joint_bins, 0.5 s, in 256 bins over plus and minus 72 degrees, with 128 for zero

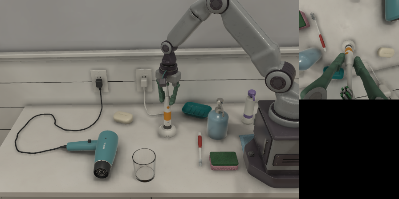R joints 27 40 103 7 36 -92, 390 -180 166, 4 6 -100, 86 -50 0, 24. Camera 399 841 859, 5 -83 -56, -100 -3 -4

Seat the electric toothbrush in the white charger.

128 131 128 129 125 127 32
